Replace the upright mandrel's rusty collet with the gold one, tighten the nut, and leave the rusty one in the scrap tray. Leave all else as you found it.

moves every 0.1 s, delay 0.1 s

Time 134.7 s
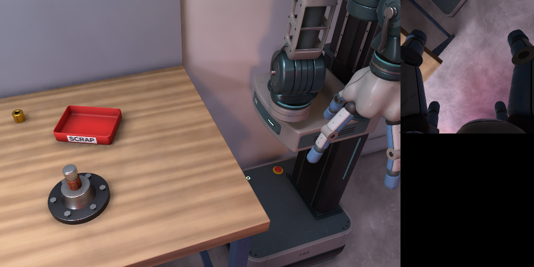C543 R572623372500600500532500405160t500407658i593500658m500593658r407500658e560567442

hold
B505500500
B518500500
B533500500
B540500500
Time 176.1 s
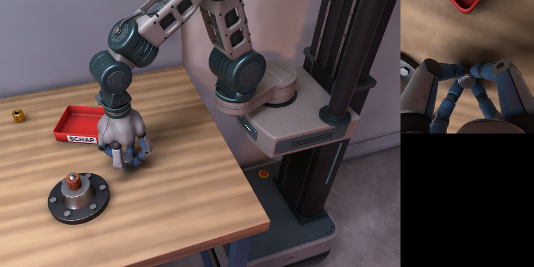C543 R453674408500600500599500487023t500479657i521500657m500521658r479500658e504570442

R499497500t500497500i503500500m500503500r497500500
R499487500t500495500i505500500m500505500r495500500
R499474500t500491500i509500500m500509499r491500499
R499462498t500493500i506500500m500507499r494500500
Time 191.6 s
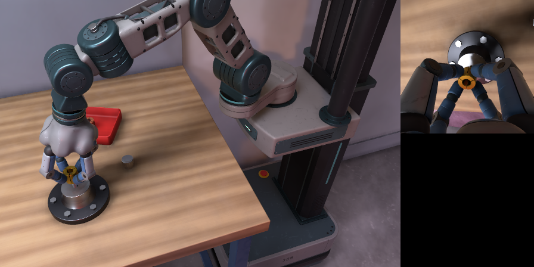C543 R428656382479598497579515440023t500480657i522500657m500522657r479500657e498577427

R500505501i483501492m499481490r518501492
R500505501i483501492m499481490r518501492
R500505500i483501492m499481490r518501492
R500506500i483501491m499481490r518501491
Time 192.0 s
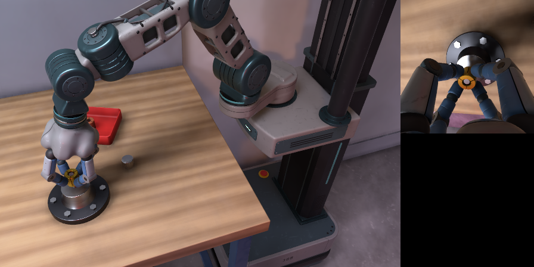C543 R428658382479598497579515440023t500480657i522500657m500522657r479500657e498577426

R500506500i483501491m499481490r518501491
R500505500i483501491m499481490r518501491
R500505500i483501492m499481490r518501491
R500504500i483501492m499481490r518501491
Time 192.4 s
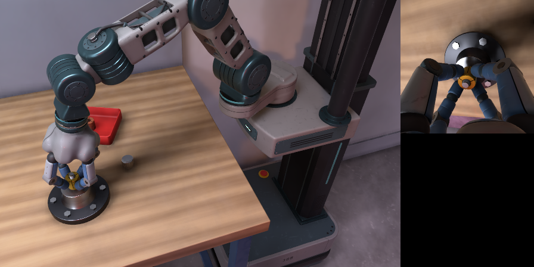C543 R428661382479598497579515440023t500480657i522500657m500522657r479500657e497578426

Ri483501492m499481490r518501491
Ri483501491m499481490r518501491
Ri483501491m498481490r518501491
Ri483501491m498481490r518501491
R500500500i483501492m498481490r518501491
Ri483501492m498481490r518501491
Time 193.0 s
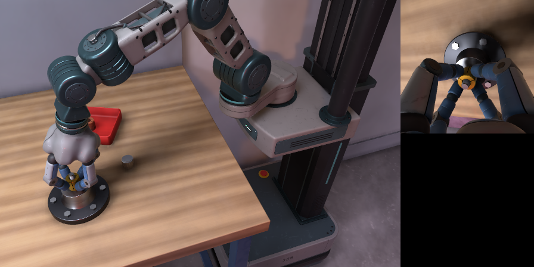C543 R428661382479598497579515440023t500479657i522500656m500522657r479500657e497578426

Ri483501492m498481490r518501491
Ri483501491m498481490r518501491
R500500500i483501491m498481490r518501491
Ri483501491m498481490r518501491
Ri483501492m498481490r518501491
Ri483501492m498481490r518501491
Rt500507497i488501495m499487494r513501494
R500501500500499500500t500502499i496500498m500496498r504500498
R500502500501498500500t500499500i501500500m500501500r499500500
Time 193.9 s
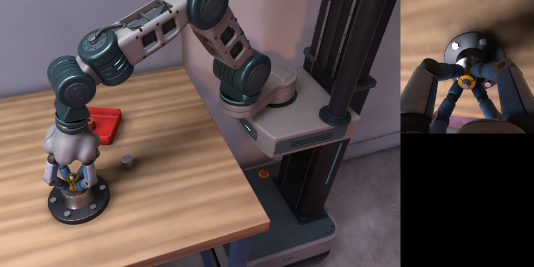C543 R428661382479598497579515440024t500479657i522500657m500522657r479500658e497578426

R500501500t500497500i503500500m500503500r497500500
R500497500500499500500t500495500i505500500m500505500r494500500
R500486500t500492500i509500500m500508500r491500499
R500475501i505500500m500505500r494500500
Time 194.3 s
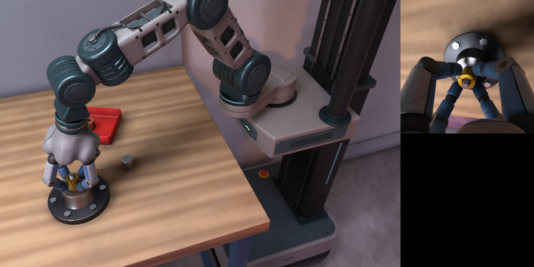C543 R428659382479598497580515442036t500473657i528500657m500528657r473500657e497577427

R502469503500500499500
R506470506501501497500
R514478514501501495500
R521490523501500494500
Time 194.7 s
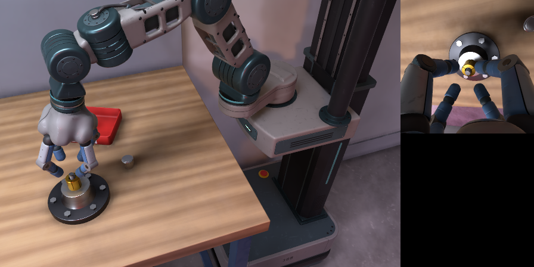C543 R431647385482598497580513442042t500469657i530500657m500530657r469500658e500575430

R528501531501500493500
R531508534501501493500
R532514534501501494500
R530519531501501494500
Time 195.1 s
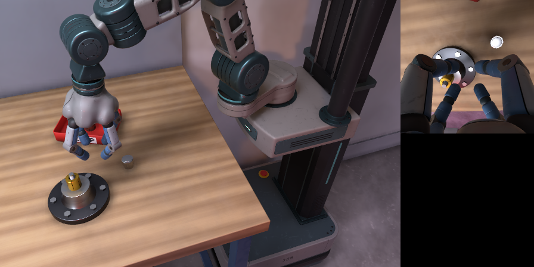C543 R444650399491600499580507441042t500469657i530500657m500530657r469500658e508570440

R524522525501501493500
R518523519501500493500
R511520513501500495500
R507515509
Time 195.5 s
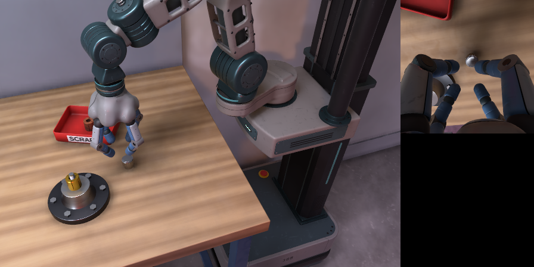C543 R452659407499600500580501441042t500469657i530500657m500530657r469500658e510568444

R504509504500500498500
R502503501500500499500
R500500500
hold
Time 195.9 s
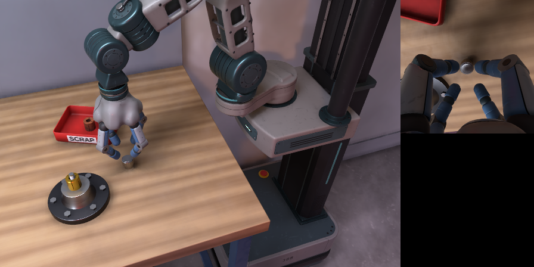C543 R453662408500600500580500440042t500469657i530500657m500530657r469500658e509568444

R500502500
R499509500
R499517500
R500521500
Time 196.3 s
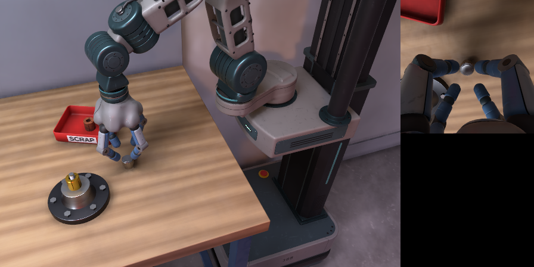C543 R453665408500600500580500441042t500469657i530500657m500530657r469500658e508569443

R500521500
R500518500
R500514500
R500507501
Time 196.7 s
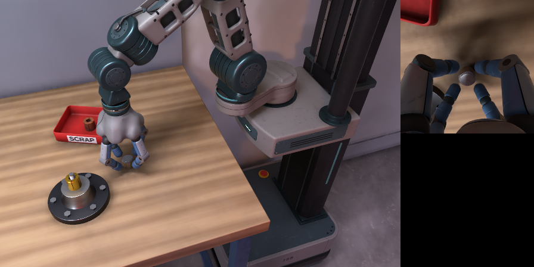C543 R453673408500600500580500441042t500469657i530500657m500530657r469500658e505570441

R500502501
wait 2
Rt500504500i496500500m500495500r505500500
hold
Rt500504500r505500499
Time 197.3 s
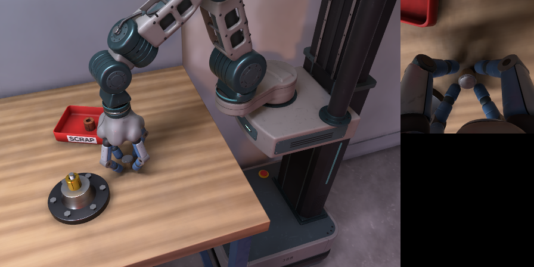C543 R453674408500600500580500440038t500471657i528500657m500528657r472500658e504570441

Rt500504500i496500500m500495500r505500500
Rt500504500r505500500
Rt500504500i496500500m500495500r504500500
Rt500504500i496500500m500501500r501500500
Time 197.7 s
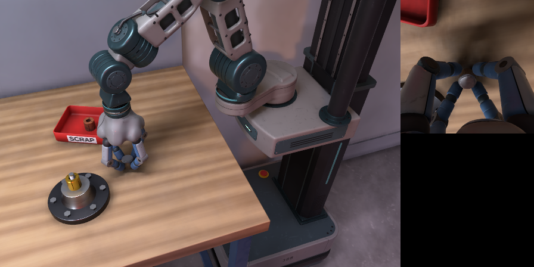C543 R453674408500600500580500441028t500476657i524500657m500523658r477500658e504570441

Rt500504501i496500501m500501500
Rt500501499i498500499m500495498r504500498
Rt500505497i492500496m500488496r512500495
R500498499500499500500t500507496i488500494m500485494r515500494
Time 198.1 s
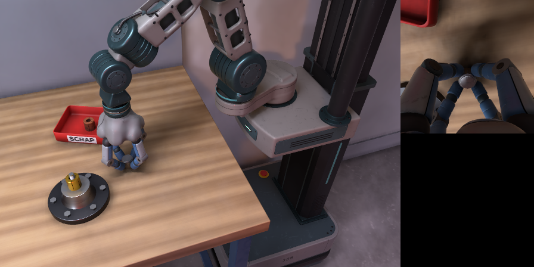C543 R453674408500600500580500440024t500478657i522500657m500522657r478500657e504570441

R500486500500496500500m500487494r513500494e508498501
R500473500500492500500
R500460499500484500500i488500494
R496453497500476500500t500508497i487500494m500487494r514500494
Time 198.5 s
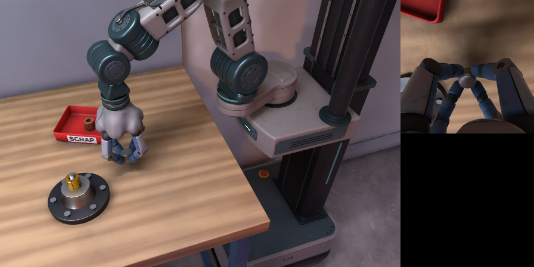C543 R453663408500600500587500451023t500479657i522500657m500521657r479500657e509569443

R490453491500473500500t500509496i486500493m500485493r515500493
R484460484500472499500t500510495i484500492m500483492r517500492
R476472475500472499500r518500491
R470484469500472500500
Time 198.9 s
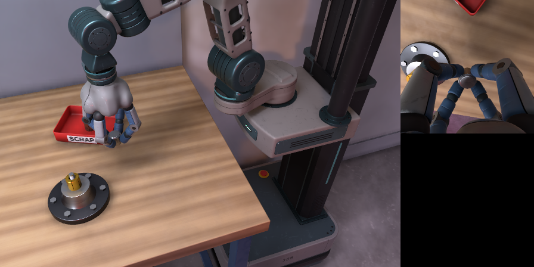C543 R447646402500600500599500490023t500479656i521500657m500521657r479500657e505570443

R466492464500472500500m500483491
R466497464500472500500
R469503468500473500500
R475508474499474500500
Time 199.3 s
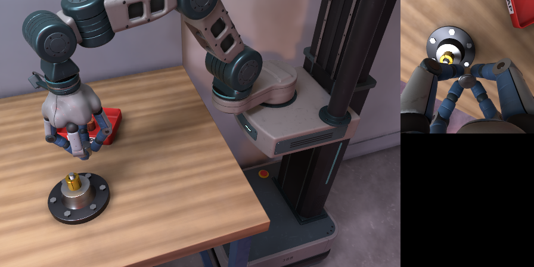C543 R433645387501600501595499530023t500479656i521500657m500521657r479500657e489579432

R483512482499477501500
R489513490499482501500i484499491r517499491
R495508495499490501500e493506501
Re496501503
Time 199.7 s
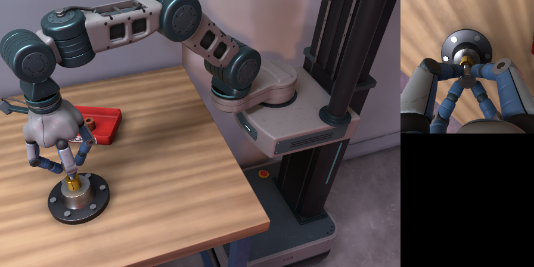C543 R428649382500600500584500554023t500479656i521500656m500521657r479500657e483586428

Ri484499492r517499491
R501499500500500500500i484499492r517499491
Ri484499492r517499491
R500500501i484499492r517499491
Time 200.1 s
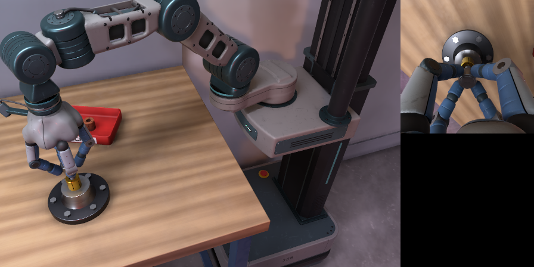C543 R428649382500600500584500554023t500479656i521500656m500521657r479500657e483586428

Ri484499492r517499491
Ri484498492r517498491
R500502500i484498492r517498491
R500504500i484498492r517498491
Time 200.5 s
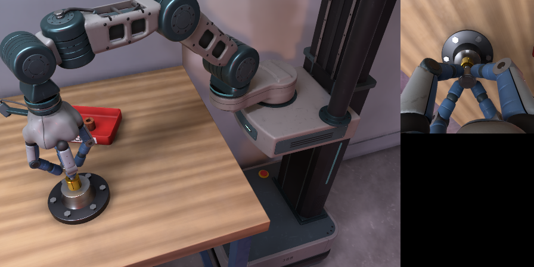C543 R428650382500600500584500554023t500479656i521500656m500521657r479500657e483585428

R500504500i484498492r517498491
R500504500i484498492r517498491
R500504500i484498492r517498491
R500504500i484498492r517498491
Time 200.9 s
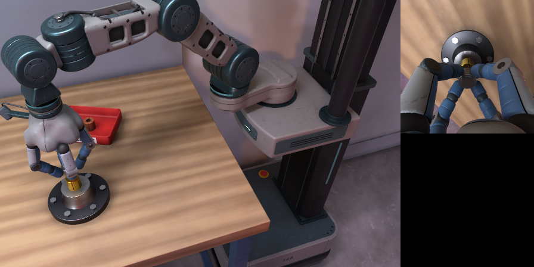C543 R428652382500600500584500554023t500479656i521500656m500521657r479500657e483586428

Ri484498492r517498491
R500500500i484498492r517498492
Ri484498492r517498492
Ri484498492r517498492
R500500500500505500500i484498492m500483492r517498491
R499500500500527500500i484498492r517498491
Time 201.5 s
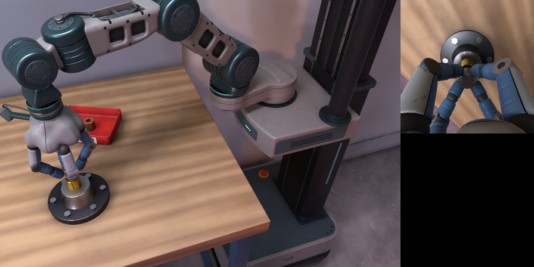C543 R428652382500600500585500553023t500479656i521500656m500521657r479500657e483586428

R499500500500549500500i484498492r517498491
R500500500500559500500i484497492r517497491
R500500500500561501500i484497492r517497492
R500500500500561500500i484497492r517497491
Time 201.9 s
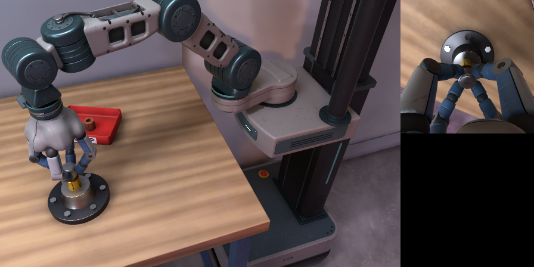C543 R428652382500600500599500487023t500479656i521500656m500521657r480500657e484585427

R500500500500561500500i484497492r517497491
R500500500501561500500i484497492r517497492
R500500500501561500500i484497492r517497492
R500500500500561500500i484497492r517497492
